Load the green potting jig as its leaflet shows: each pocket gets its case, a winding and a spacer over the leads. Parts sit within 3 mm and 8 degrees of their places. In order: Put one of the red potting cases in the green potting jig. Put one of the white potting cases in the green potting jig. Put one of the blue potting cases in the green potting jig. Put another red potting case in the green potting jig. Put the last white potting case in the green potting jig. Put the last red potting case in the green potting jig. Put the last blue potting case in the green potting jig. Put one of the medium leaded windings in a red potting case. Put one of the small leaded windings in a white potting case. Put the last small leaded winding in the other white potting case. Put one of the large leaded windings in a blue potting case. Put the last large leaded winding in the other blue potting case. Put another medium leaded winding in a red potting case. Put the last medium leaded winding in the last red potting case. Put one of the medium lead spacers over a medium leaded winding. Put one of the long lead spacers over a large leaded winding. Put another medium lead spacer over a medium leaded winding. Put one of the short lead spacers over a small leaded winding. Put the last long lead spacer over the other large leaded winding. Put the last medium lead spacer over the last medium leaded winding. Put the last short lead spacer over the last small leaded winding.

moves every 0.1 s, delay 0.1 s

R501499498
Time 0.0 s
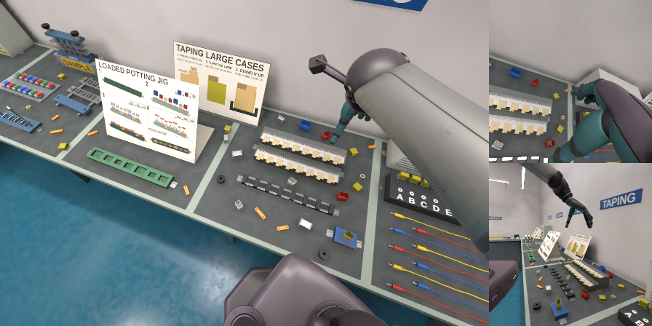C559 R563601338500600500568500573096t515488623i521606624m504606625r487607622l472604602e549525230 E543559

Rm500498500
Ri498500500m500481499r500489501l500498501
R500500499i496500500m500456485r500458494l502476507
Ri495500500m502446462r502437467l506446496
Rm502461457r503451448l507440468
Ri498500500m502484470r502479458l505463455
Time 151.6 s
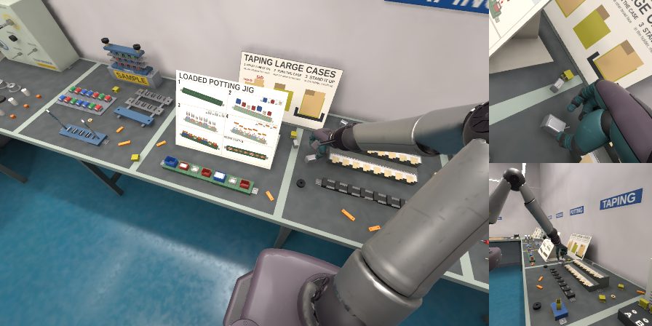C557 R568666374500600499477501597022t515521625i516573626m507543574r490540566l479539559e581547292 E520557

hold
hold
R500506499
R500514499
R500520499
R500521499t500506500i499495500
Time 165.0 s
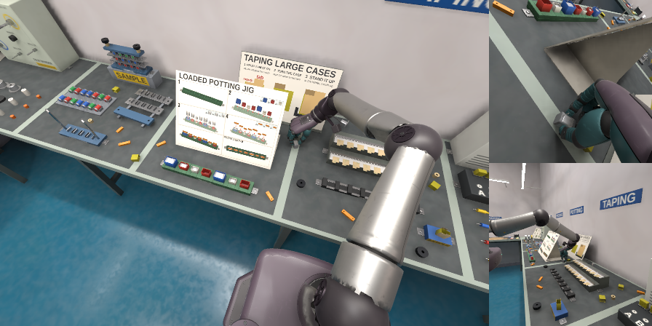C557 R555678394500600500400500490006t515531625i516561626m506544574r490540566l478539559e590591320 E520557

Rr500500497l501500497
Rt500505498m500500497r500500497l501500497
R500498498m500500497r500500497l500501498
R500488498
R500475498
R499458494
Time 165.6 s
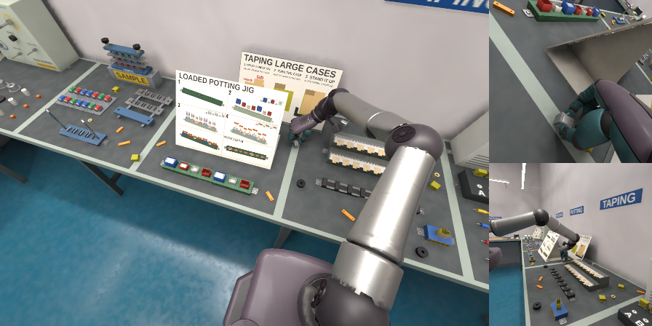C557 R555676393500600500400500490006t515531624i516561626m506544569r490540561l478540556e590589319 E520557

R496448487501502500500
R491452473501511500500
R486464459502522500500
R481479447502531500500
R474490441503537500500
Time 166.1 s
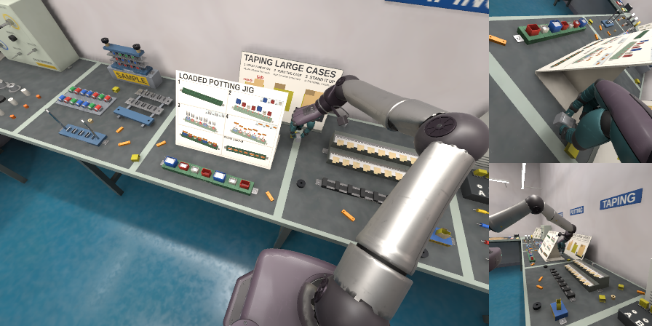C557 R551658383501600502400501507006t515531624i516561626m506544569r490540561l478540556e593565303 E520557

R463497441503539500500
R453500443502540499500
R445501449502538499500
R439501455502535498500
R445500464502528499500
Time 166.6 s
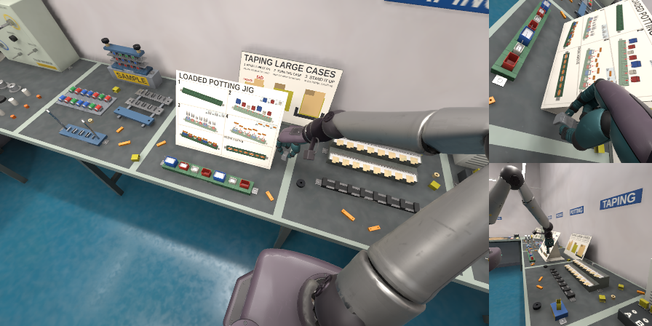C557 R532657360504600504422501562006t515531624i516561626m506544569r490540561l478540556e578541285 E520557

R455499475502521499500
R465499482501516499500
R468499485501513499500
R469499486501513499500
R471499488501512499500e447493487
